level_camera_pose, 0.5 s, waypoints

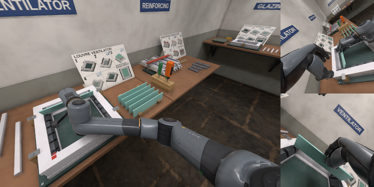R -376 382 405, -42 76 49, -54 -64 55, 0, tips 17 41 121, 24 57 123, 6 56 123, -14 43 56. L -543 203 284, 8 99 14, -52 16 -84, 42, tips 17 -17 123, 26 -76 124, 6 -76 125, -13 -40 67. Base. Camera 500, 0 63 77, 100 0 0
R406596351458576549446436555000t500500500i500500500m500500500r500500500 L364551321508599514448516416042t500500500i500500500m500500500r500500500 B500500500

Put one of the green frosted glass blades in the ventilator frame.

R405601352461580545444441558000t504522490i499489495m500487493 Lm500500499r500500501
